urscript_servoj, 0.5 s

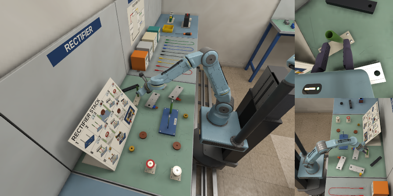R joints 11 27 35 98 -87 49 -104, 667 71 957, 68 -26 -69, -36 -93 0, 32. Torso joints 358. Base. Camera 417 805 1684, 18 -66 -73, -97 -24 -3
servoj([0.1896, 0.4675, 0.6100, 1.7170, -1.5202, 0.8610, -1.8217])
rq_move(142)
set_torso([0.358])
set_base([0.000, 0.000, 0.0000])

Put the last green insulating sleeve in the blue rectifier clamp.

servoj([0.1748, 0.5188, 0.5895, 1.6714, -1.5431, 0.8538, -1.8203])
